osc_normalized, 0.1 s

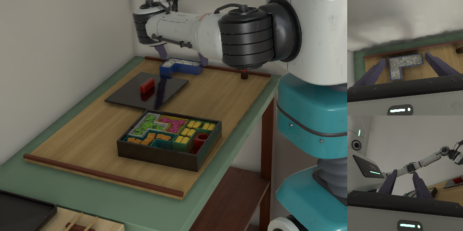R 263 -117 257, 22 89 39, 77 9 -63, 51. L 700 69 50, 30 -38 -87, -78 -62 0, 128. Base. Camera -769 734 748, 81 -34 -49, -42 -91 -5

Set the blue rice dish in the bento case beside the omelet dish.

[0.000, 0.000, 0.000, 0.000, 0.000, 0.000, 0.21, 0.000, 0.002, -0.003, 0.000, 0.000, 0.000, -0.37, 0.000, 0.000, 0.000]
